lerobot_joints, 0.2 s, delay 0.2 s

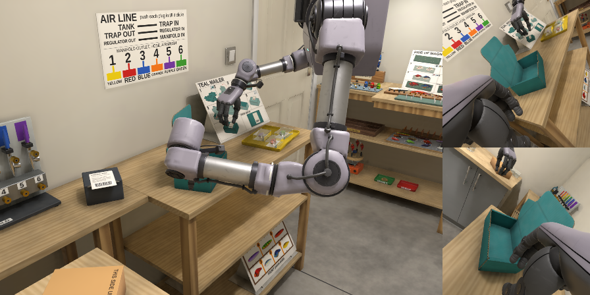R joints -24 58 111 -96 48 128, 332 -288 172, 4 5 -100, 58 81 7, 31, tips 15 24 124, 22 70 126, 5 70 125, -11 40 66, -27 38 60. L joints -1 30 99 -108 80 110, 391 211 163, 4 -14 -99, -29 95 -14, 31, tips 15 -23 125, 23 -70 126, 5 -70 125, -11 -40 66, -27 -38 59. Torso joints 776. Base. Camera 189 1116 638, 12 -92 -38, -99 -12 0
{"right_j1.pos": -23.8, "right_j2.pos": 58.0, "right_j3.pos": 110.7, "right_j4.pos": -96.0, "right_j5.pos": 47.8, "right_j6.pos": 128.4, "right_grip.pos": 32, "right_thumb_x.pos": 15.0, "right_thumb_y.pos": 23.7, "right_thumb_z.pos": 124.2, "right_index_x.pos": 22.5, "right_index_y.pos": 69.7, "right_index_z.pos": 125.8, "right_middle_x.pos": 5.0, "right_middle_y.pos": 69.6, "right_middle_z.pos": 125.2, "right_ring_x.pos": -11.3, "right_ring_y.pos": 39.8, "right_ring_z.pos": 66.3, "right_little_x.pos": -27.1, "right_little_y.pos": 37.9, "right_little_z.pos": 59.5, "left_j1.pos": -1.0, "left_j2.pos": 29.8, "left_j3.pos": 98.8, "left_j4.pos": -107.8, "left_j5.pos": 79.8, "left_j6.pos": 110.1, "left_grip.pos": 33, "left_thumb_x.pos": 14.7, "left_thumb_y.pos": -23.3, "left_thumb_z.pos": 124.7, "left_index_x.pos": 22.5, "left_index_y.pos": -69.7, "left_index_z.pos": 125.6, "left_middle_x.pos": 5.0, "left_middle_y.pos": -69.8, "left_middle_z.pos": 125.2, "left_ring_x.pos": -11.3, "left_ring_y.pos": -40.2, "left_ring_z.pos": 65.8, "left_little_x.pos": -27.1, "left_little_y.pos": -37.8, "left_little_z.pos": 59.0, "t1.pos": 776.4, "forward.pos": 0.0, "left.pos": 0.0, "turn_left.pos": 0.0}

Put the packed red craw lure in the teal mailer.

{"right_j1.pos": -23.8, "right_j2.pos": 58.1, "right_j3.pos": 110.6, "right_j4.pos": -95.7, "right_j5.pos": 47.7, "right_j6.pos": 128.2, "right_grip.pos": 33, "right_thumb_x.pos": 14.9, "right_thumb_y.pos": 24.0, "right_thumb_z.pos": 124.5, "right_index_x.pos": 22.1, "right_index_y.pos": 69.9, "right_index_z.pos": 125.8, "right_middle_x.pos": 5.0, "right_middle_y.pos": 69.3, "right_middle_z.pos": 125.2, "right_ring_x.pos": -11.5, "right_ring_y.pos": 40.5, "right_ring_z.pos": 65.9, "right_little_x.pos": -27.4, "right_little_y.pos": 37.8, "right_little_z.pos": 59.6, "left_j1.pos": -1.0, "left_j2.pos": 29.7, "left_j3.pos": 98.8, "left_j4.pos": -108.0, "left_j5.pos": 79.9, "left_j6.pos": 110.1, "left_grip.pos": 33, "left_thumb_x.pos": 14.7, "left_thumb_y.pos": -23.4, "left_thumb_z.pos": 124.7, "left_index_x.pos": 22.0, "left_index_y.pos": -69.8, "left_index_z.pos": 125.5, "left_middle_x.pos": 5.0, "left_middle_y.pos": -69.8, "left_middle_z.pos": 125.1, "left_ring_x.pos": -11.4, "left_ring_y.pos": -40.2, "left_ring_z.pos": 65.9, "left_little_x.pos": -27.2, "left_little_y.pos": -38.1, "left_little_z.pos": 59.1, "t1.pos": 776.4, "forward.pos": 0.3, "left.pos": -3.0, "turn_left.pos": -0.1}
